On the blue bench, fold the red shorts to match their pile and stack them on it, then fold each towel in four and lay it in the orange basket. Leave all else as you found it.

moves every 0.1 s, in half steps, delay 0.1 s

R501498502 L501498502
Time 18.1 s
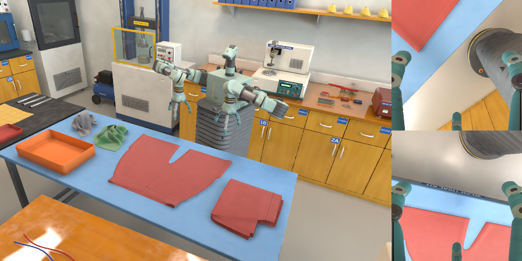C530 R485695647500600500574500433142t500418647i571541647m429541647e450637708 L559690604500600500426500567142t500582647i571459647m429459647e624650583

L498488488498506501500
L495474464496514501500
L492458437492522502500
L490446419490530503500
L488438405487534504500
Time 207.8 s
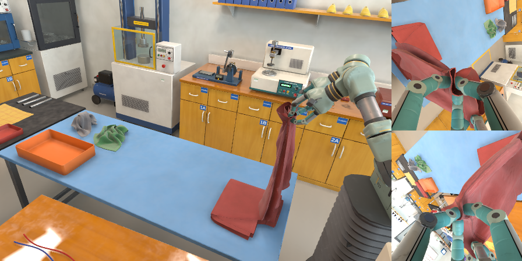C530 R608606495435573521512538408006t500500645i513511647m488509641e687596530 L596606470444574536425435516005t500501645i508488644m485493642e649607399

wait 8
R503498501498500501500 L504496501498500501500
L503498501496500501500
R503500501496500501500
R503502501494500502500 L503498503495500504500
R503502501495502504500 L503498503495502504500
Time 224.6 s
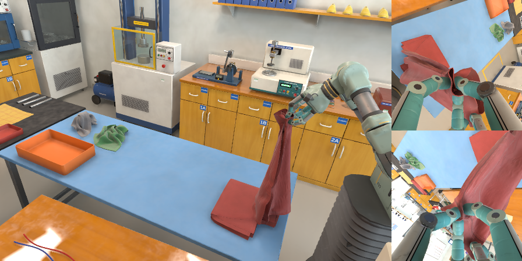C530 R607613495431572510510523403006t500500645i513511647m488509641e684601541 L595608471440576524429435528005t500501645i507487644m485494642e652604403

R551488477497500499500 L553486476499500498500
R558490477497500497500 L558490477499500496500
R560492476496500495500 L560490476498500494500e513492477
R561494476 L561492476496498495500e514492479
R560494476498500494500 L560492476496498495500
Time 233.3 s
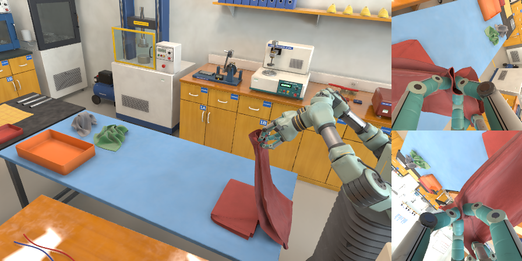C530 R587644504424563515504529404006t500500645i513511647m488509641e671621552 L575639479433568530437427526005t500501645i507487644m485494642e634628401

R431504535504500507500 L431504535505500509500
R431504535502502508500 L431504535502502508500
R433504534502502508500 L433504532502500508500
R435504534502502508500 L437504531502502508500
R441504532502502508500 L441504532505502509500
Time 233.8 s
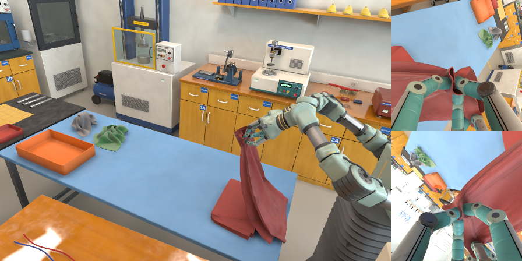C530 R573645511421559517502531405006t500500645i513511647m488509641e667626550 L561640486430564532441423525005t500501645i507487644m485494642e632632411

R446506528505502509500 L448504528505502509500
R455506523 L453506524
R462510519504500507500 L464510518502500506500
R471514516 L471516516503500503500
R478526516501500502500 L479528513
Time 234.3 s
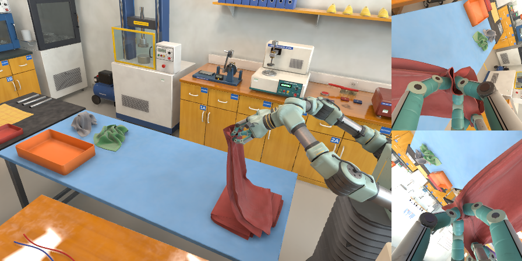C530 R562647516419555520500533406005t500500645i513511647m488509641e664631547 L550642492428560534444420523005t500501645i506487644m485494642e631635420

R483540512 L483540512502500499500
R487552511501500497500 L487554511
R490560509501500496500 L490562508501500496500
R494558508500500494500 L496560506501498496500
R499554504498500492500 L501556502500498494500
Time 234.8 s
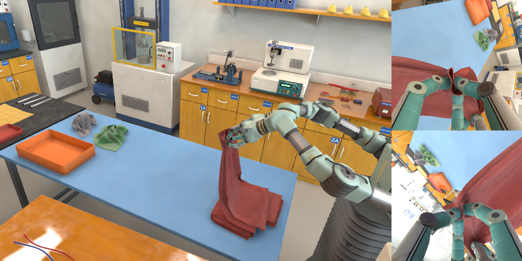C530 R558654519419556520500534406005t500500645i513511647m488509641e661637548 L545650494428560534444420523005t500501645i506487644m485494642e630641423

R510548499497498490500 L510548499498498492500
R519542494496498489500 L521544493496498489500
R530538490496498487500 L530540488496498487500
R535534486495498485500 L537536486495498485500
R539528483495498485500 L539530483495498485500
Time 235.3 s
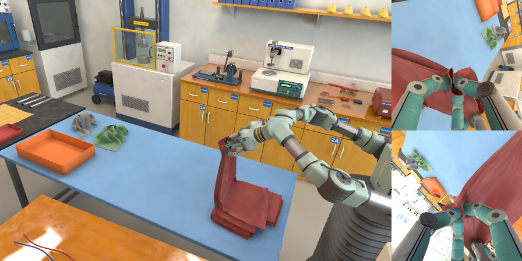C530 R559665519423561518503532405006t500500645i513511647m488509641e661641550 L547661494431565532439424523005t500501645i506487644m485494642e628645422

R539524483495498485500 L541526483495498485500
R539520483493498485500 L539522483493498484500
R537518486493498484500 L537518484493498484500
R535514484493496484500 L535516484493498484500
R535514484492496482500 L535512484493498484500
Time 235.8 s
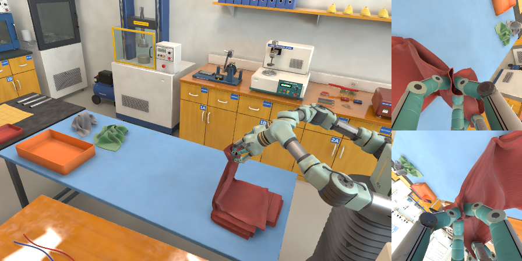C530 R566670516429569514508528404006t500500645i513511647m488509641e662641552 L554667491438573529431432525005t500501645i506487644m485494642e628645418

R534512482493496484500 L535512484493498484500
R534510482491498484500 L534510482491496484500
R533508485491498484500 L535510484491496484500
R533506485491498484500 L535508484491498484500
R533506485493498484500 L533506485493498484500
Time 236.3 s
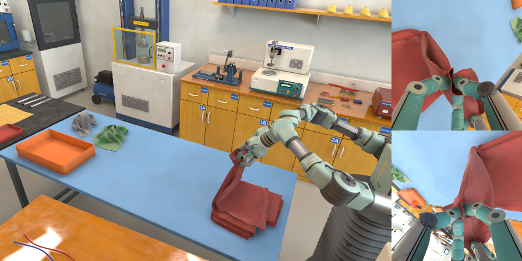C530 R572674513437577509513522403006t500500645i513511647m488509641e662640553 L560670488446580524424441527005t500501645i506487644m485494642e628643417

R533504485493498485500 L533504485493498485500
R533504485493498485500 L531502486493498485500
R529502486494498487500 L531500486494498487500
R522500491 L523498488
hold
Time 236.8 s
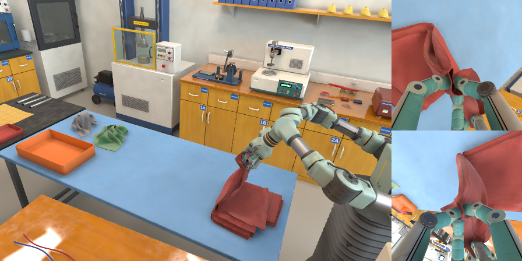C530 R578675510445583504516515402006t500500645i513511647m488510641e662640553 L566672485454587519418450529005t500501645i506487644m485494642e629640416

R508498498
L504496499499500498500
hold
hold
hold
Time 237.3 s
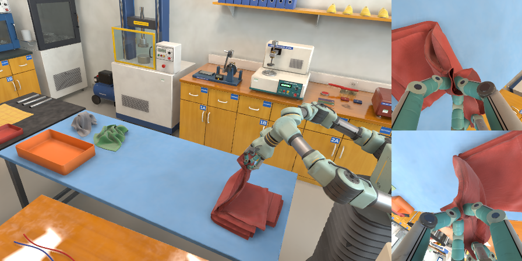C530 R580675509447585503517514402006t500500645i513511647m488510641e663639553 L567672484456588518417452529005t500501645i506487644m485494642e629639416

hold
hold
hold
hold
hold
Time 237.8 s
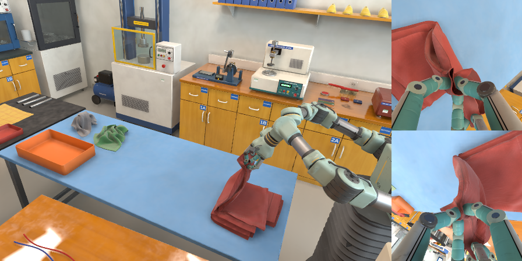C530 R580675509447585503517514402006t500500645i513511647m488510641e663639553 L567671484456588518417452529005t500501645i506487644m485494642e629639416

R515504493501500502500 L515506493503500503500
R525512487504500505500 L525516487506500504500
R536522482507502508500 L536526480509500508500
R541526476509502510500 L541530476509500508500
R543530476509502510500 L544534475509502510500e490544438
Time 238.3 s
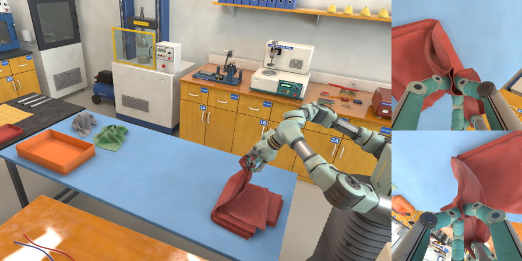C530 R583678507445583505516517403006t500500645i513511647m488510641e663640555 L570674483453586520418449528005t500501645i506487644m485494642e629641411

R544532475509502510500 L545536477509502510500e493548439
R545536477509502510500 L545538477512502511500
R545538477510502511500 L545542477512502511500
R543540477512502511500 L543546477512502511500
R543542477512500511500 L543548477512502511500
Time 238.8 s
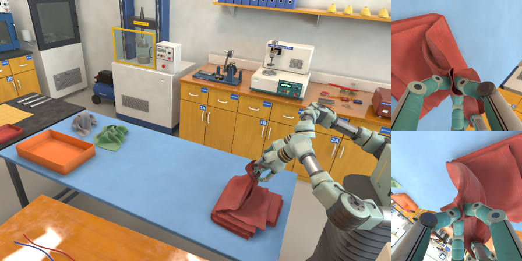C530 R591685503439578511513524404006t500500645i513511647m488510641e663641556 L578682478448581527423442525005t500501645i506487644m485494642e628650398

R541546478512500511500 L542552480512502511500
R540548481512500511500 L542554480512500511500
R538550481512502511500e489504480 L538556481512500511500
R536550482512502511500e489496474 L536556482512500511500
R534550482510502511500e489486468 L535556484512502511500
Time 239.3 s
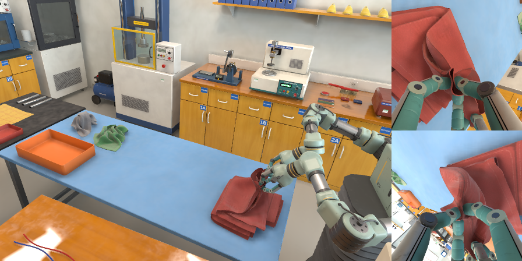C530 R598694499433572518511533406006t500500645i513511647m488509641e662643554 L586692474442574533427434520005t500501645i506487644m485494642e628660387

R531550486510500511500e490484463 L533554485512502511500
R527550487509500510500 L529552486
R524548490508500506500 L525552487508500506500
R522544491508500504500 L520550491506500504500
R520542491 L518548492506500504500
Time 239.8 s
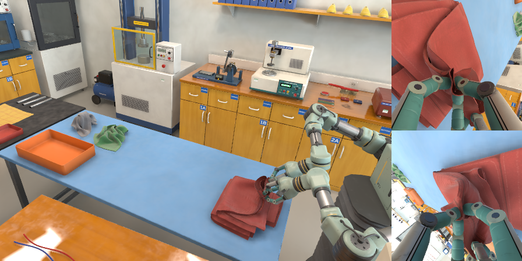C530 R603704496429567523508540408006t500500645i513511647m488509641e660640548 L591703472438568538432429516005t500501645i506487644m485494642e630670380

R516540493506500504500 L516544493506500504500
R515538493 L515540495e506518487
R513536494506500504500 L514536498506500504500e503480491
R511530496 L512532498e499444492
R508520498 L508522498e498442494
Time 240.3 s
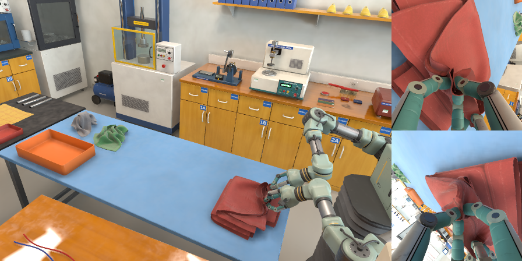C530 R605712495428564525507543410006t500500645i513511647m488509641e658644544 L593712471436565540434426514005t500501645i506487644m485494642e632675377

R504510501
hold
hold
R503498501
hold
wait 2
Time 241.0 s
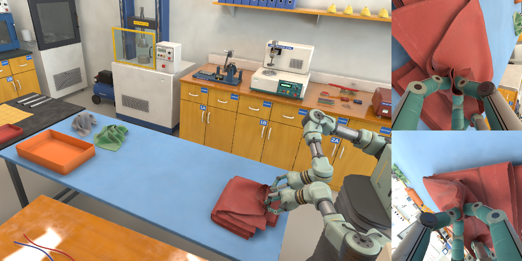C530 R606714495427564526507544410006t500500645i513511647m488509641e657645542 L594714470436565541434426513005t500501645i506487644m485494642e632668376

hold
L501496504
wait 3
L503498501
hold
hold
R503498503t500525482i466476471m519487487 Lt500474480i473525475m525512483
Rt500523484i468478474m516488489 Lt500476482i475524477m524511485
Rt500515489i474481481m513490494 L504496499t500483488i481520485m520509490
Rt500498497i488490493m505494501 L504496499499500498500t500501497i495512496m510503499
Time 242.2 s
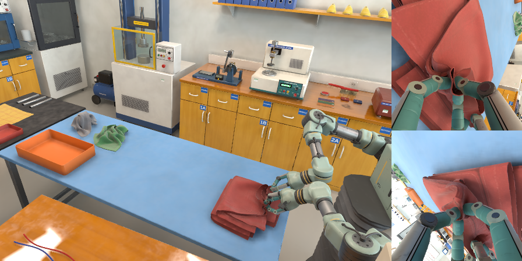C530 R606714495427564526507544410006t500500645i513511647m488509641e657645542 L593714470436565541434426513005t500501645i506487644m485494642e632668377

R505496503499502498500t500486501i499496499m499498505 L505496496t500513501i506506502m502498504
Rt500486501i500498499m499500505 L503496497499502498500t500513501i508504502m501497504
R508496504t500485501i503502499m495504504 L504496494t500514500i510500502m497494503
R508496504t500489500i503502499 L504496494499502498500t500508500
R509496503499500498500t500492500i506504500m494504501 L504494494499500498500t500507500i506496500m495496500
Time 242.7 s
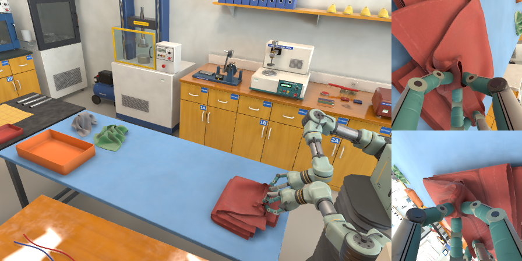C530 R606714495428564526506543410017t500483647i514508647m485508647e657645542 L594714470437566541433427514017t500517647i514493646m485492647e632668376

R510494505t500498500i504502500m497502499 L504494494499500496500t500503500i503497500m496498500
R510494505499500496500t500496500i506503500m495503499 L504494492t500505500i505496500m494497500
R513492506499500496500t500497500 L505492490499500496500t500503500i503497500m496498500
R515492506498500494500t500494500i506504500m494504500 L504490488496500495500t500506500i506496500m494497500
R516488505496500493500t500497500i504502500m496502500 L508488487496500493500t500503500i503498500m496498500
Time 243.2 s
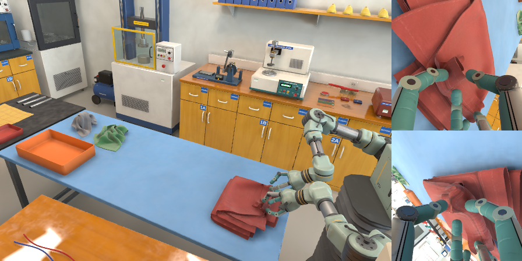C530 R608713496429566526507543410034t500475646i521512646m479512647e657645544 L594714468438567541432428514033t500525646i521488647m479487647e633667374

R523482505495500491500t500495500i505503500m494503500 L513482483495500491500t500506500i505497500m494497500
R528474503494500489500m496502500e511484522 L518474479494500489500t500504500m497498500
R535464503494500487500t500494500i505503500m495503500e516474522 L520464477494500487500t500506500i505497500m495497500
R535456503493500485500t500496500 L519456475493500485500t500503500m497498500
R530450507491500484500t500495500i505503500m495503500 L513450475491500484500t500505500i505497500m495497500
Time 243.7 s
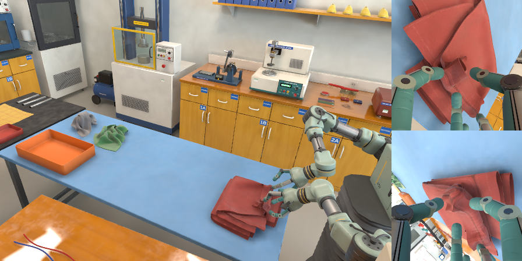C530 R612710496433571524510540409048t500468647i528516646m472516647e659642547 L596710464442572539428433516048t500532646i527484647m473484647e634663372

R521446512490500482500 L503446476490500482500
R510440518489500480500t500495500i504503500m496503500 L489438480489500480500t500505500i505497500m495498500
R501434523489500478500i503502500m497502500 L479432482489500478500i503498500
R494426527489500478500t500495500i504503500m496502500 L474426483489500478500t500505500i504498500m496498499
R490424528489500478500 L469424483489500478500i503498500
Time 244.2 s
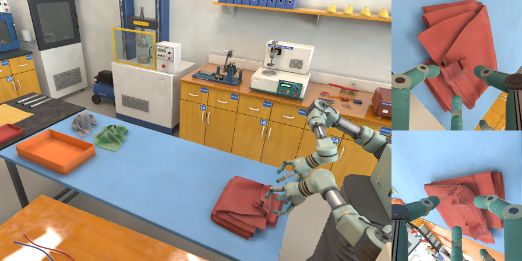C530 R616701498442579519514533407062t500461647i533519646m467520647e664637554 L596701459451580534420443520061t500539646i534481647m466481647e636654370

R487426530489500478500t500496500i504502500m496502500 L465426482489500478500t500505500i504498500m496497500
R485432530489500480500t500496500i504502500m496502500 L461432483491500480500i504498500
R481442533490500482500 L457440485492500482500t500504500m497498500
R480450534493500485500t500497500i503502500m497502500 L453450486493500485500t500503500i503498500m497498500
R474456536494500487500 L449458487494500487500
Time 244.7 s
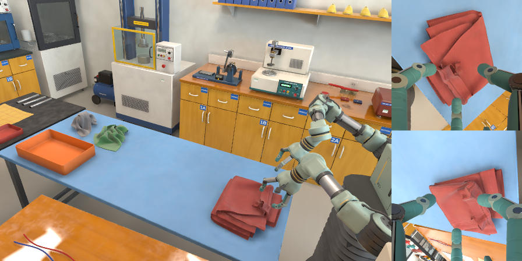C530 R613688504454588513518524405073t500455646i538522646m462522647e669632560 L589688456463589528413457524073t500545646i538478647m462478647e636645374

R469462540494500489500t500497500i503501500m498502500 L444462491494500489500t500502500i503498500m497499500
R465468541494500489500t500498500i502501500m498501500 L441466492495500491500i502499500m498499500
R461472542495500491500t500498500i502501500m498501500 L437470495495500491500t500502500i502499500m498499500
R461476540496500493500 L437476495496500493500
R462480538496500493500 L442480496496500493500
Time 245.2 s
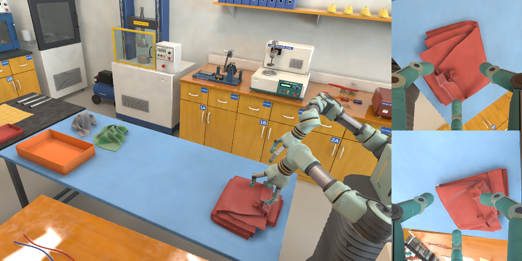C530 R607681511462592510520518404080t500452646i541524646m459524647e671631562 L579681454471592525410465525079t500548646i541476647m459476647e634640381

R473484528 L459486497
hold
hold
R501496502
hold
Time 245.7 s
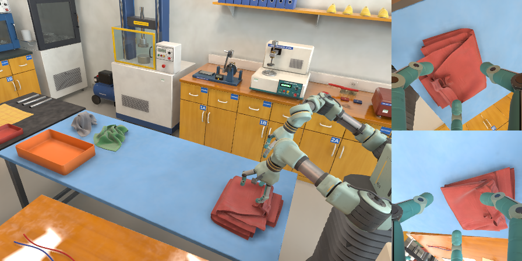C530 R602679516465593508520516403081t500452646i542524646m458524647e671631562 L570679453474594523409469526081t500548646i542476647m458476647e633638388

hold
R493510484499502496500t500498500i502501500m498501500 L499494492t500501500i501499500m499499500
R482518466498504492500t500496500i504502500m496502500 L496490482t500503500i502499500m498499500
R474528447496506489500t500496500 L494486470
R470532440496506487500t500497500i503502500m497502500 L495484464t500503500i503498500m497498500
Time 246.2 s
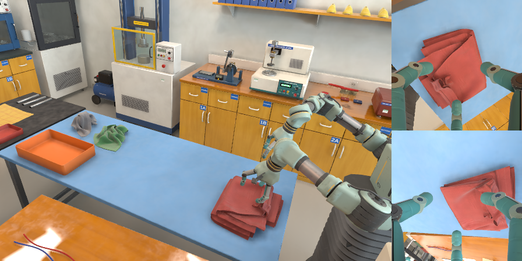C530 R601680514466594508520515403084t500450646i543525646m457525647e670631560 L570678452474594523409468526082t500549646i542475647m457475647e633638388

R469534438496506487500t500496500i503502500m497502500 L493482460i502499500m498499500
R470536440496506487500t500496500i503502500m497502500 L495482459t500502500i503498500m497498500
R471538442495508485500t500496500i504502500m496502500 L495480459t500502500i502499500m498499500
R471538444495508485500t500497500i503502500 L495482459t500503500i503498500m497498500
R472540446495508485500t500496500i504503500m496503500 L493482460i502499500m498499500
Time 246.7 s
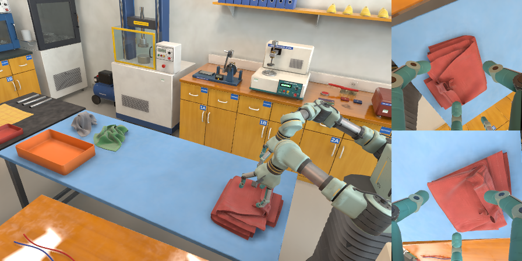C530 R594687503475597506517511402095t500444647i548528646m452528647e661635546 L568676445474594523409468526090t500553646i546473647m454473647e635637384

R471542450495508485500i503502500m497502500 L493482460t500503500i503498500m497499500
R474544454494508483500t500495500i505503500m495503500 L494482462i502499500m498499500
R477544457494508483500t500497500i502501500m497501500 L495482466t500503500i503498500m497498500
R482544464493508484500t500494500i505503500m495503500 L497484472i502499500
R486544469493508484500t500498500i502501500m498501500 L498486475t500503500i503498500m497498500
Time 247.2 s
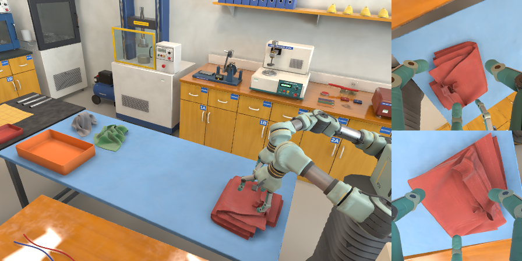C530 R589695493487599504512506401107t500438647i553531647m447531647e655642530 L567673437474594523409468526097t500557646i549472647m451472647e636636381

R489546478494510483500t500494500i506503500m495503500 L500488481i502499500m498499500
R493548485494508483500 L500492487
R498550492496506489500 L502494493
R502554499
R504560501
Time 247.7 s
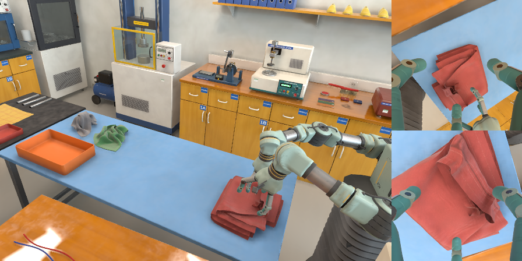C530 R586705488499600500507501400120t500432647i559534647m442534647e652650516 L566671433474594523409468526103t500559646i551470647m448470647e637635380

R508562504
R507560502
R507552502
R508538499
R512524498
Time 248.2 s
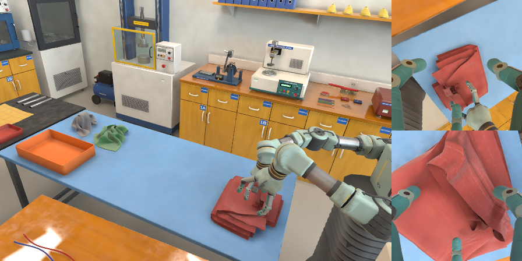C530 R586717488500600500507500400121t500431647i559534647m441534647e651657518 L566671433474594523409468526103t500559646i551470647m448470647e637635380

R523510493
R536504488
R546498481
R554496478
R555496476
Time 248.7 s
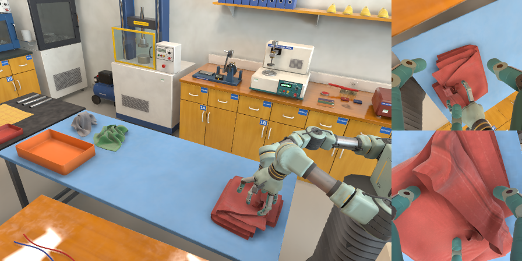C530 R590720486499600500507500400121t500431647i559534647m441534647e651658523 L566671433474594523409468526103t500559646i551470647m448470647e637635380

R556494478
R553492476
R552490479
R553490476
R553492476
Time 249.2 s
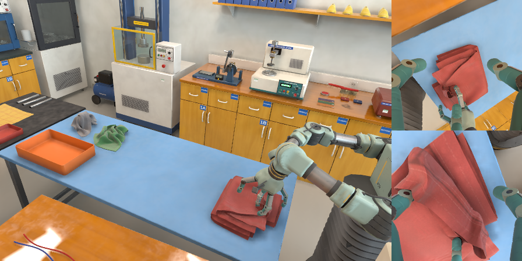C530 R600719481499600500507500400121t500431647i559534647m441534647e652656529 L566671433474594523409468526103t500559646i551470647m448470647e637635380

R555496476
R555498476
R557502475
R557504475
R559506474
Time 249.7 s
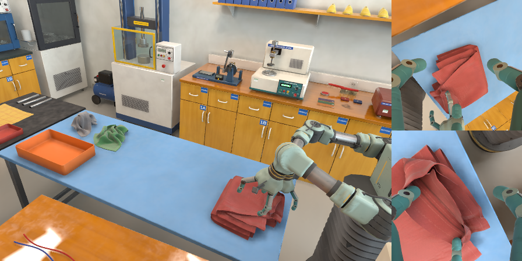C530 R610719476499600500507500400121t500431647i559534647m441534647e652655533 L566671433474594523409468526103t500559646i551470647m448470647e637635380

R558504473
R556504473
R555500476
R553494476
R553484476
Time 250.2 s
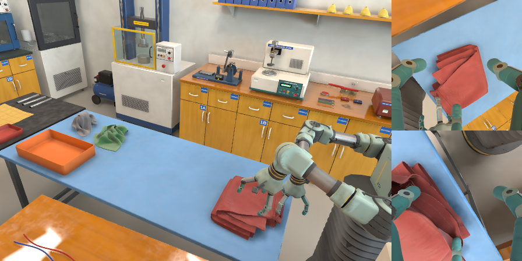C530 R620720471499600500507500400121t500431647i559534647m441534647e653656534 L566671433474594523409468526103t500559646i551470647m448470647e637635380

R546474481
R535464486
R523458494501498504500
R514454504501496508500
R509448514502496512500
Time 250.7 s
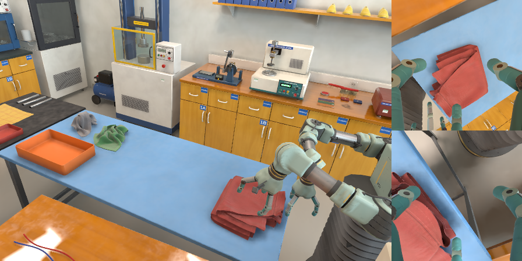C530 R628716467499600500507500400121t500431647i559534647m441534647e653653533 L566671433474594523409468526103t500559646i551470647m448470647e637635380

R503444522502496512500
R502440531502496512500
R499438536502494512500
R497436543501494510500
R493434549501494510500
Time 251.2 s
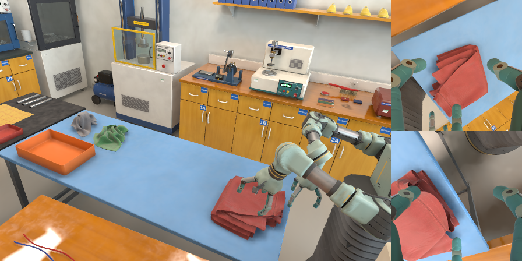C530 R628706471491600501510502400121t500431647i559534647m441534647e655645537 L566671433474594523409468526103t500559646i551470647m448470647e637635380

R490430554501496510500
R486430559501496510500
R483428563501496510500
R479428564501496510500
R474428568501496510500
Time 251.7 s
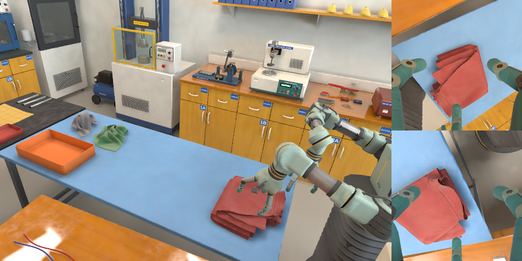C530 R625693481484599502513504401121t500431647i559534647m441534647e661636546 L566671433474594523409468526103t500559646i551470647m448470647e637635380

R473432566502498508500
R478448549502498506500
R488470529
R497486511
hold
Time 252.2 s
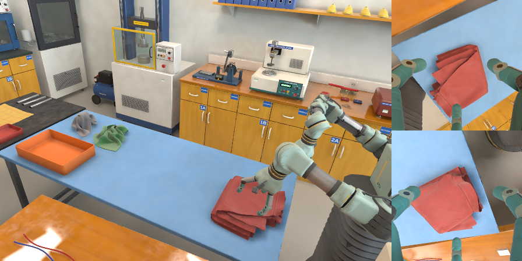C530 R620682492480598502515505401121t500431647i559534647m441534647e666629552 L566671433474594523409468526103t500559646i551470647m448470647e637635380

hold
hold
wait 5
R496510489499502498500 L505496503
R490522476498502494500m499501500
R484536463499504492500
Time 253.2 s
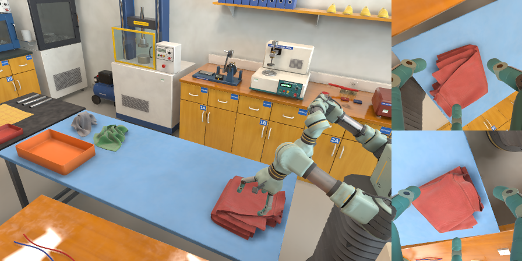C530 R620682492480598502514505401121t500431647i559534647m441534647e667629552 L566671433474594523409468526103t500559646i551470647m448470647e637635380

R481544456499504490500
R483548453498506488500
R483552453498506488500t500499500i501501500
R486552456498506488500
R486554458498506486500
